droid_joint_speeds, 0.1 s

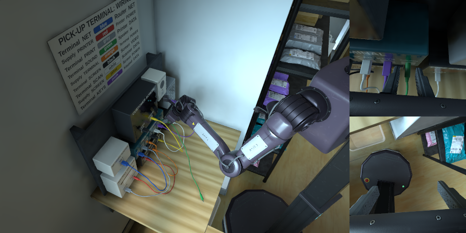R joints -5 14 -53 115 -7 -108 40, 263 -20 109, 2 -17 -99, 35 -92 16, 110. L joints 8 30 6 92 -33 -68 65, 577 441 178, 48 31 -82, 55 -83 0, 28. Torso joints 915. Base. Camera -181 835 1110, 59 -35 -73, -51 -86 0

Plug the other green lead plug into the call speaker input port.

[0.00, 0.00, 0.00, 0.00, 0.00, 0.00, 0.00, 0.00, -0.43, -0.12, 0.17, 0.57, -0.07, -0.19, 0.11, 0.74, 0.000, 0.000, 0.000, 0.00]
